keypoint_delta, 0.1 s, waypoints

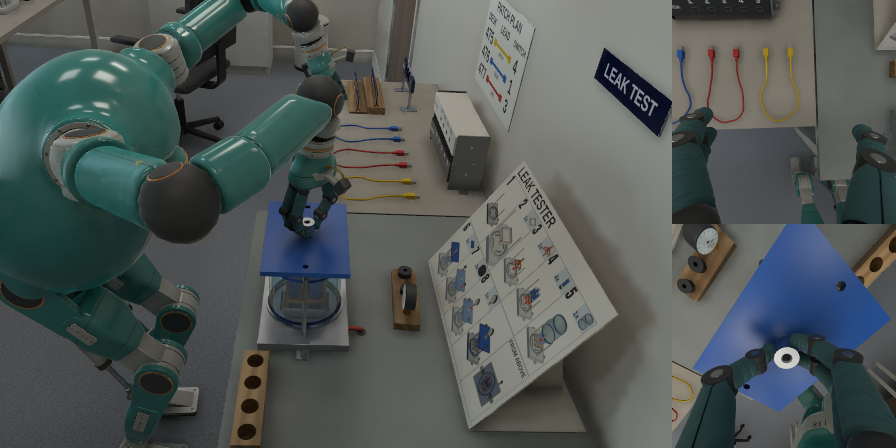R -15 573 797, -4 100 0, -72 -3 -70, 15, tips 0 -16 145, 12 15 147, -12 17 146. L 36 555 1243, 39 92 -3, -6 -1 -100, 126, tips 0 84 140, 12 -83 142, -12 -82 141. Base. Camera 775, 3 58 81, 100 -6 0

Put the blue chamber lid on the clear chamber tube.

R500504500489500490509501510t500520491i500484493m500484494 L500500500t500501499i500499499m500500500 B500500500
